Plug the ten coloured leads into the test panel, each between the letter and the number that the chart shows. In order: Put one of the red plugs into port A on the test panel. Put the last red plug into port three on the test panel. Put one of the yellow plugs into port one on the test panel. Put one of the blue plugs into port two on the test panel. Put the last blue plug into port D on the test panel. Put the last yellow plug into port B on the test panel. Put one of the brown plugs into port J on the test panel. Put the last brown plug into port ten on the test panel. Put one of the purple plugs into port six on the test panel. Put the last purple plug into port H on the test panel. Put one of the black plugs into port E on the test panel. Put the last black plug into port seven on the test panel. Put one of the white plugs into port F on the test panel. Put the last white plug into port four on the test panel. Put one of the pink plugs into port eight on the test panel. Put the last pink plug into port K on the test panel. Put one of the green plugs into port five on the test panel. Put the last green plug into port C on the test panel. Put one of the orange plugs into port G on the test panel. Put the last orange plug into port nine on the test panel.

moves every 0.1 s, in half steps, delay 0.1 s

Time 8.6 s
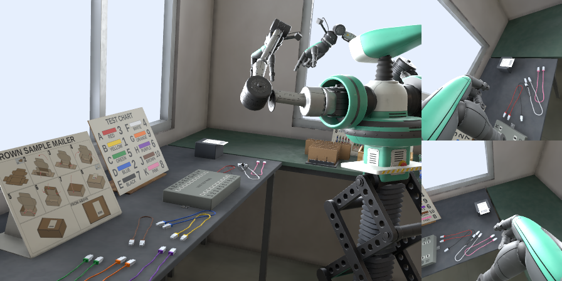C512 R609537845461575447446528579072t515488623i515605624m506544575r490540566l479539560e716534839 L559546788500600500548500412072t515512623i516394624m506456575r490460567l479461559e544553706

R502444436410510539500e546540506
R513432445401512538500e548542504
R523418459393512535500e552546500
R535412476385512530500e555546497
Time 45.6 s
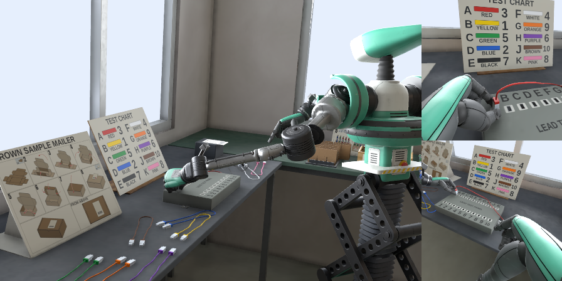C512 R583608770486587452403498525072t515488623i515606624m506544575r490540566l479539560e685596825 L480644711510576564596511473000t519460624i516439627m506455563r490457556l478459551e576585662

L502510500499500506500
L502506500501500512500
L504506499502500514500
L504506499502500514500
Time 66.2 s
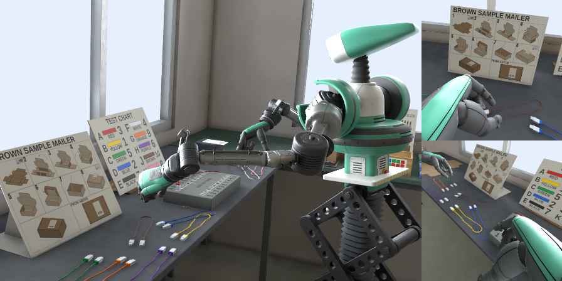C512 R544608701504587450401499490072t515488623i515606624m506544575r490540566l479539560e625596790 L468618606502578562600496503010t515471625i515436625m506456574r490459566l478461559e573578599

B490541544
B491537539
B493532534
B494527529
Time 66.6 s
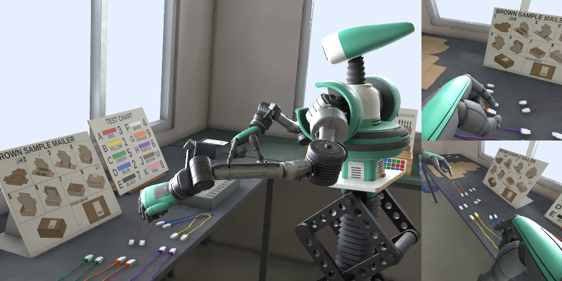C512 R537608675510587451402499478072t515488623i515606624m506544575r490540566l479539560e605596772 L472618571494578562599496515010t515471625i515436625m506456574r490459566l478461559e578579576

B495521522
B497515515
B499508509
hold
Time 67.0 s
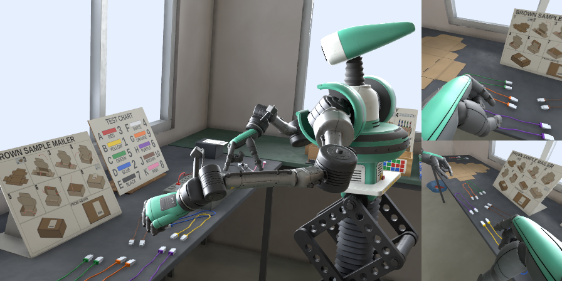C512 R535608661513587452404499473072t515488623i515606624m506544575r490540566l479539560e596596761 L476618555490578562598496520010t515471625i515436625m506456574r490459566l478461559e582579564

hold
hold
hold
hold
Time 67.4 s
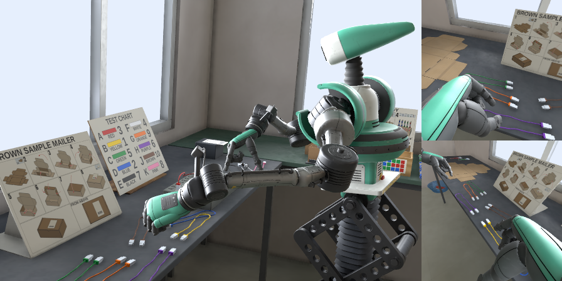C512 R534608662513587452404499472072t515488623i515606624m506544575r490540566l479539560e595596760 L476618555490578561598496521010t515471625i515436625m506456574r490459566l478461559e582579563

hold
hold
hold
R502502520504504500500t500505501i500495501 L502494518500502500500
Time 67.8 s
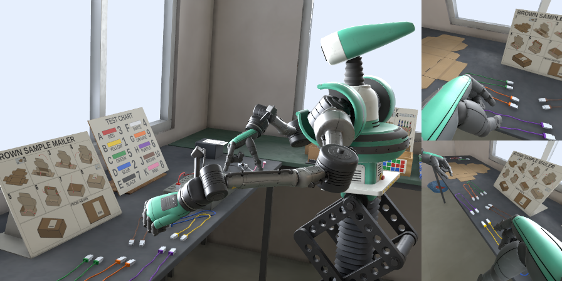C512 R534608661513587452404499472072t515488623i515606624m506544575r490540566l479539560e595596760 L476618554490578562598496521010t515471625i515436625m506456574r490459566l478461559e582579563

R501506544510510501500t500511501i500490501 L501490540498506500500
R500512579516518504500t500512501i500489501 L501486573498512502500
R499520605520526504500t500513500i500487500 L502484597496516501500
R498524627524530503500t500512500i500487500 L502482617496518501500
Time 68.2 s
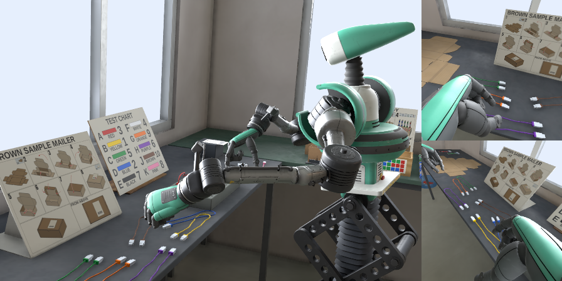C512 R534610673507590458402499481055t515499624i516594625m506544575r490540566l479539560e598595765 L476616565493579561599497515010t515471625i515436625m506456574r490459566l478461559e584578563

R499526635526532503500t500513500i500487500 L502480627496520501500
R499522639528532501500t500514500i500487500e547478558 L502480633498522504500e498496500
R499518639530534500500t500512500i500487500e544472552 L502482633496522503500e488494501
R497514641531534498500t500510500i500488500e539472545 L502484633496522503500e478490499
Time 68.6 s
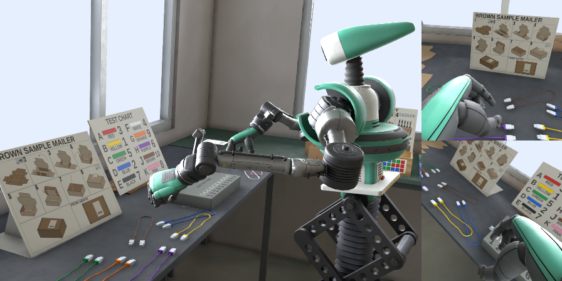C512 R533615701497596474400498504030t515515624i516578625m506544575r490540566l479539560e608593778 L477613591501581559600499501010t515471625i515436625m506456574r490459566l478461559e585577562

R497510641529534496500t500508500i500489500e537474539 L502484633496522501500e466482500
R496510643529534494500t500509500i500496500e532474534 L502486633496524501500e455480503
R494504642529534494500t500505500i499496500e527472528 L501486635496524503500e447476505
R495504640529534492500t500504500i499497500e521474523 L501490635496524503500e438472510
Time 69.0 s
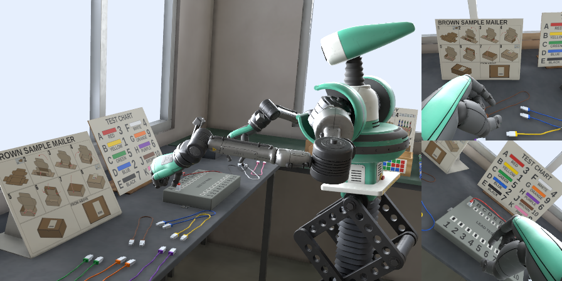C512 R531617730495600495404497527014t515526624i516567625m506544575r490540566l479539560e616588786 L477610618509583555599500484010t515471625i515436625m506456574r490459566l478461559e579574562

R495504640528534489500t500501500i500499500e516476518 L502492633496524503500e430468515
R493512640528534487500t500506499i501494499m500500499r500500498l500500499e510480513 L502492633496526503500e421464522
R493524640526534487500t500501500i500498500m500499500r500500499e507486509 L502492631496526503500
R493536636524532487500t500506499i500494499m500500499r500500499l500500499e501492504 L499490621496522503500
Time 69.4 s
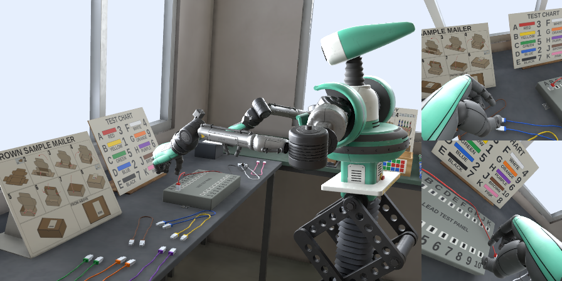C512 R530619760504599514413497548008t515530624i516563625m506544574r490540566l479539559e620583790 L477609646517585550594501467010t515471625i515436625m506456574r490459566l478461559e565567565

R494548630524530487500t499499500i499502500m500500501r500500501l500500501e496496500 L499494603496518501500
R494552616522528487500t500499500l500500501 L501496577498514502500
R494552598518524488500 L502496551498510502500
R496560562511516493500 L501498524
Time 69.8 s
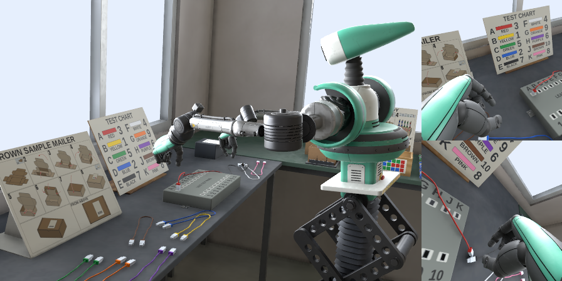C512 R529629786517595526424496565008t515530624i515563625m506544575r490540566l478539560e619582790 L477608665522586545589501455010t515471625i515436625m506456574r490459566l478461559e550559572

R498564530506508497500m500500499 L499498508
R499562508 L500498500
R500550502
R500530500
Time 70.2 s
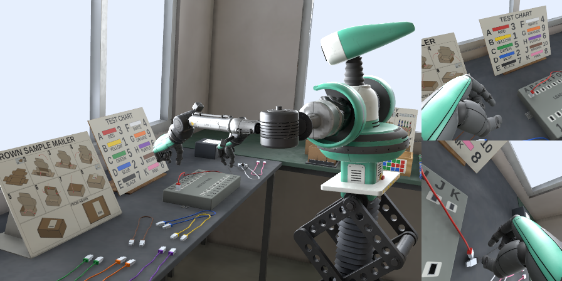C512 R528641792522593529428495569009t515530624i515563625m506544574r490540566l478539560e618586788 L477608667522587545589501454010t515471625i515436625m506456574r490459566l478461559e548558574

hold
R500500498
hold
hold
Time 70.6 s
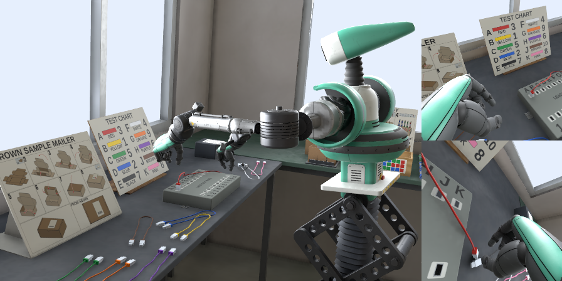C512 R528643792521593529428495569009t515530624i515563625m506544574r490540566l478539560e618587787 L477607667522587545589501454010t515471625i515436625m506456574r490459566l478461559e548558574

hold
R500500498
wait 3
R500512498500498500500
R500526500
R500534500498498502500
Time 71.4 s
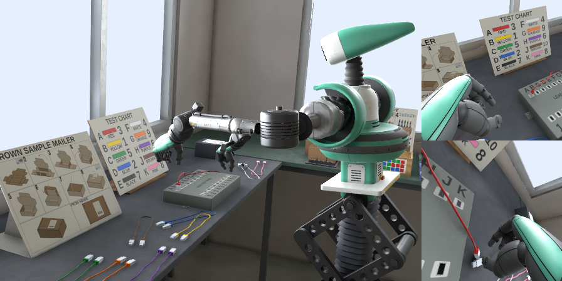C512 R528645792521593529427495568009t515530624i515564625m506544574r490540566l478539560e618587787 L477607667522587545589501454010t515471625i515436625m506456574r490459566l478461559e548558574

R500530500
R500526500e498504498
R500522500
R500512500
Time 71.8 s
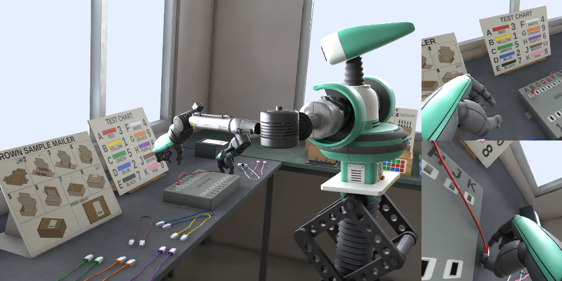C512 R528651792520594528427495568009t515530624i515564625m506544574r490540566l478539560e618589786 L477608667522587545589501454010t515471625i515436625m506456574r490459566l478461559e548558574

hold
R500500500
hold
Rt500502500i500499500
Rt500504500i500497500
Rt500504500
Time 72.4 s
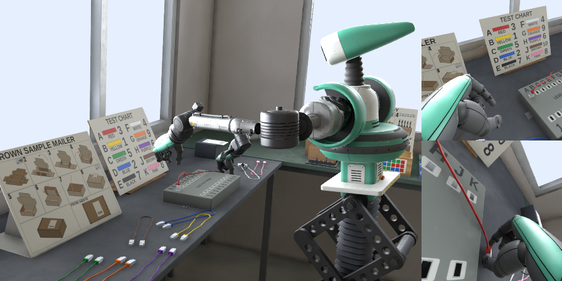C512 R528652792520594528427495568008t515530624i515563625m506544574r490540566l478539560e618590786 L477607667522587545589501454010t515471625i515436625m506456574r490459566l478461559e548558574

Rt500504500i501497500
Rt500504500i501496500
hold
Rt500502499i500498499
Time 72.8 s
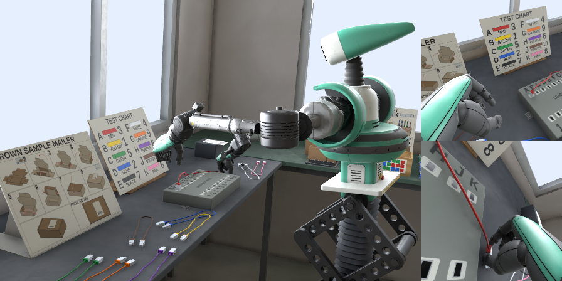C512 R528652792520594528427495568002t515534624i516560625m506544574r490540566l478539560e618590786 L477607667522587545589501454010t515471625i515436625m506456574r490459566l478461559e548558574

Rt501507497i501493497m500500498r500501498l501500498
Rt501513495i501488495m500500497r500500497
Rm500500497l501500497
Rm500500497r500500497
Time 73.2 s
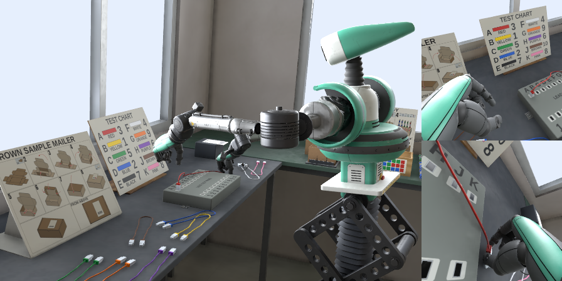C512 R528652792520594528427495568001t516535624i516559624m506544572r490540564l479539558e618590786 L477608667522587545589501454010t515471625i515436625m506456574r490459566l478461559e548558574

Rm500500497r500500497l501500497
Rm500500497r500500497
Rm500500497r500500497l500500498
R500496500m500500497r500500497l500500498
R500482500
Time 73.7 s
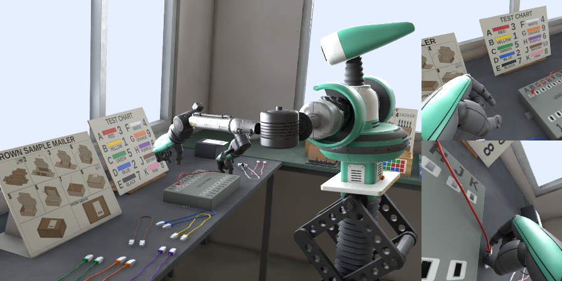C512 R528652792520594528427495568001t516536623i516559624m506544568r490540560l479540555e618590786 L477608667522587545589501454010t515471625i515436625m506456574r490459566l478461559e548558574

R500460500m500500497r500501498l500501498
R500434500
R501414494
R508402469493496505500m500501498r500501499l500501499e512468520
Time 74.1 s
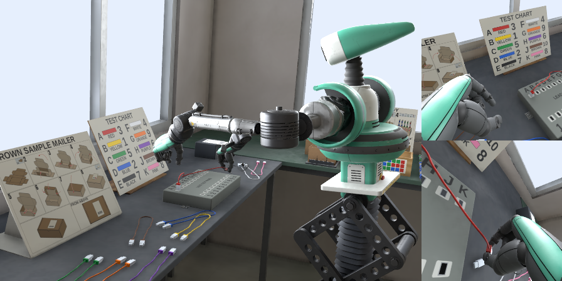C512 R528643792520594529427495568001t516536623i516559624m506544565r490541558l479541552e618588787 L477608667522587545589501454010t515471625i515436625m506456574r490459566l478461559e548558574

R514404439484494512500e520470521
R519418410478490517500
R522436390473488519500r499501499l500501499
R523452378471488521500
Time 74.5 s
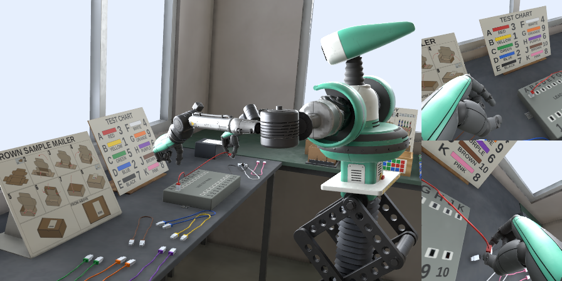C512 R531625778509598519424495565001t516536623i516559624m506545563r490541557l478541552e622582791 L477607667522587545589501454010t515471625i515436625m506456574r490459566l478461559e548558574

R523462376469488522500
R524478374467486522500
R524492372465486520500e513522496
R524504370465486520500
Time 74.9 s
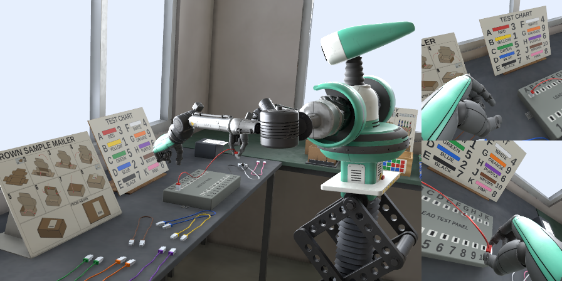C512 R535618752493600498419496558001t516536623i516559624m506545563r490542556l478542551e626585791 L477608667522587545589501454010t515471625i515436625m506456574r490459566l478461559e548558574

R518510373465486520500
R488520390461484521500
R448526413459484521500
R408532448459486519500e481532473
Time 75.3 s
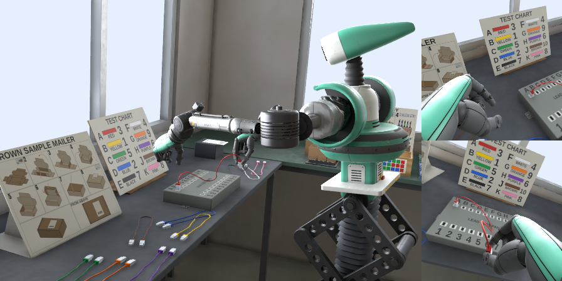C512 R536621727481594471413498550001t516536623i516559624m506545563r490542556l478542551e627592788 L477607667522587545589501454010t515471625i515436625m506456574r490459566l478461559e548558574

R384532476464486518500e469524472
R388536494468490516500e467520472
R410540497474492513500
R446542499485496508500
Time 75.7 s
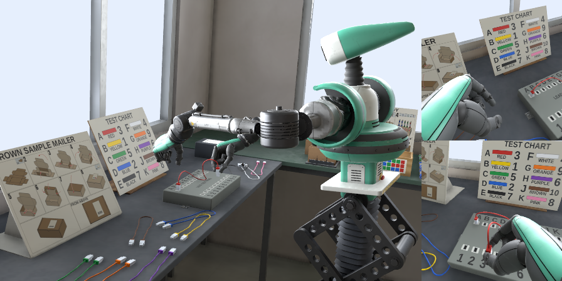C512 R517626720476583450410500543001t516536623i516559624m506545563r490542556l478542551e621598782 L477608667522587545589501454010t515471625i515436625m506456574r490459566l478461559e548558574

R478538501
R498526504
hold
R500502502
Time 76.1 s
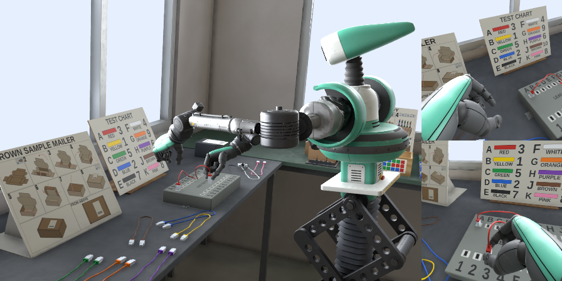C512 R510633720475579444409500541001t516536623i516559624m506545563r490542556l478542551e619601779 L477607667522587545589501454010t515471625i515436625m506456574r490459566l478461559e548558574

hold
hold
hold
R500508498502506502500
R500514496501512504500
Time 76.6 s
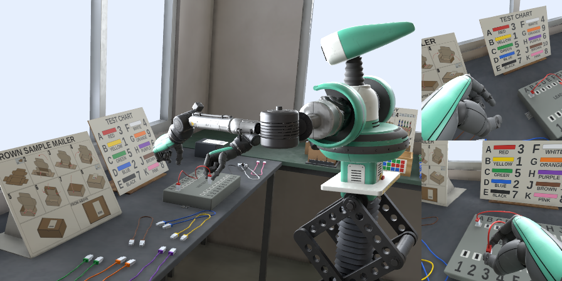C512 R509634720474579444409500541001t516536623i516559624m506545563r490542556l478542551e620601779 L477608667522587545589501454010t515471625i515436625m506456574r490459566l478461559e548558574

R500520496501512504500
R500520498502508502500
R500514500
R500506500
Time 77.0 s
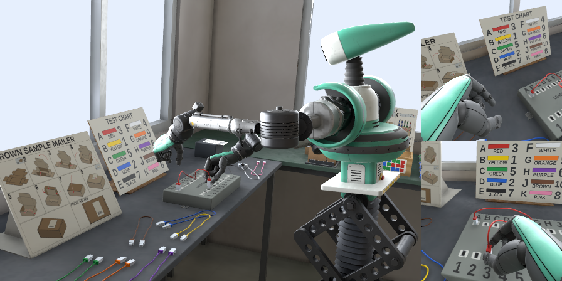C512 R509637719469579447412497548001t516536623i516559624m506545563r490542556l478542551e621605776 L477608667522587545589501454010t515471625i515436625m506456574r490459566l478461559e548558574

hold
hold
R500502500
R500504500
R500508500
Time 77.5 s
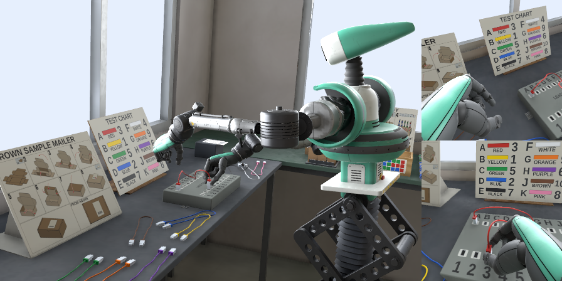C512 R509638720469579447412497548001t516536623i516559624m506545563r490542556l478542551e621605776 L477607667522587545589501454010t515471625i515436625m506456574r490459566l478461559e548558574

R500510498
R500512498
R502514500
hold
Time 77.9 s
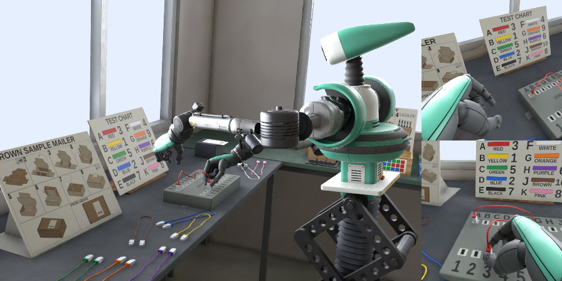C512 R509639719469579447412497548001t516536623i516559624m506545563r490542556l478542551e621606775 L477607667522587545589501454010t515471625i515436625m506456574r490459566l478461559e548558574

hold
hold
Rt500520492i504481492m500500501r500501500l501499501
Rt501530486i506471486
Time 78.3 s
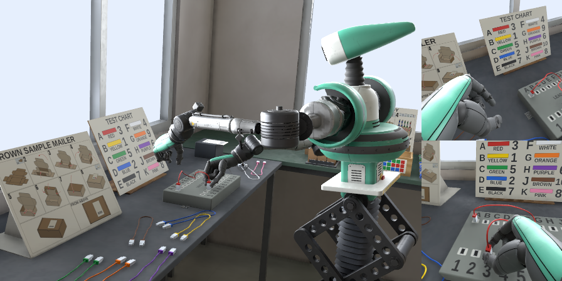C512 R509640719468579447412497548001t517536623i516559624m506545563r490542556l478542551e621606775 L477607667522587545589501454010t515471625i515436625m506456574r490459566l478461559e548558574

Ri505471485
R500508502t501530486m500500499l500500499
R500512502
R502516502t502530485
